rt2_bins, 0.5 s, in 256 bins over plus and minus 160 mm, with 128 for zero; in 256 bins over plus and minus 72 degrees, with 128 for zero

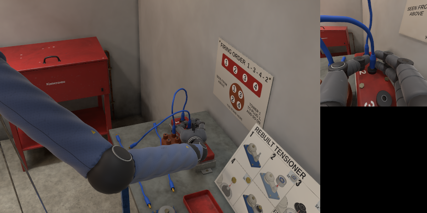R 890 -181 977, 40 90 -20, 91 -41 -1, 8, tips 0 -19 176, 15 10 178, -15 14 177. Base. Camera 231 -1244 1865, 36 76 -54, 90 -43 1

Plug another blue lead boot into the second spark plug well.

0 129 130 120 123 131 128 255 128 129 128 128 127 127 128 126 128 128 128 128
